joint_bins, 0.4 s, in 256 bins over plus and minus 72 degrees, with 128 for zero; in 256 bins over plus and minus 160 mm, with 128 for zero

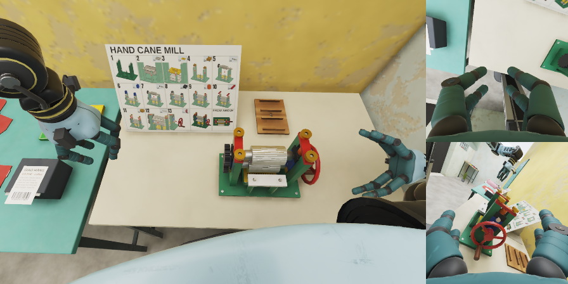R joints 49 100 -114 81 10 101 81, 221 -419 200, 27 96 -1, 77 -21 61, 112, tips 19 -75 126, 19 75 126, -19 75 126, -19 -75 126. L joints 97 57 -89 129 -82 94 -18, 361 168 275, -1 0 -100, 0 -100 0, 32, tips 19 24 131, 19 -24 131, -19 -24 131, -19 24 131. Torso joints 765. Base. Camera 116 -17 648, 48 -12 -87, -23 -97 0

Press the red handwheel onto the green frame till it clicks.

132 129 125 128 127 128 129 255 128 128 128 128 128 128 128 128 128 128 128 128 128 128 128 128 128 128 128 75 128 128 128 128 128 128 128 128 128 128 128 128 128 128 128 128
